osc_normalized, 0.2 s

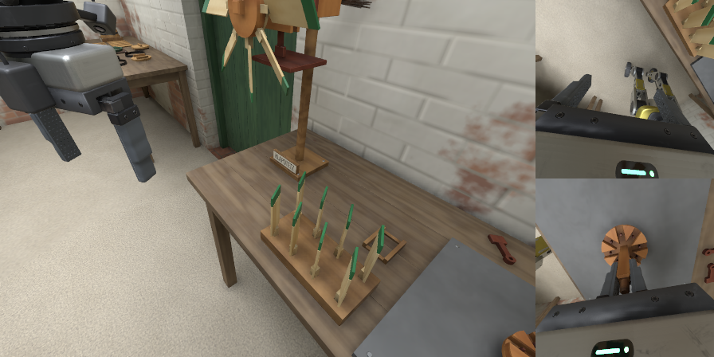R 367 -362 153, 0 0 -100, 85 -53 0, 18. L 278 293 376, 0 0 -100, 0 -100 0, 110. Base. Camera 121 29 540, 73 26 -63, 34 -94 0

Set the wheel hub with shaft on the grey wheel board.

[-0.008, -0.007, -0.002, 0.004, -0.005, -0.014, 1.00, 0.000, 0.000, 0.000, 0.000, 0.000, 0.000, -1.00, 0.000, 0.000, 0.000]
